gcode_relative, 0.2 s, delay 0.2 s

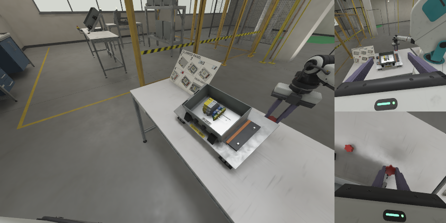R 600 -439 148, 1 -1 -100, -54 -84 0, 34. L 206 223 583, 58 -76 -29, -79 -62 3, 128. Base. Camera 152 12 545, 72 11 -68, 15 -99 0

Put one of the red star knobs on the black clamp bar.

T1 G91 G1 X-10.1 Y16.0 Z33.7 A-3.5 B-5.7 C7.3 S23.6
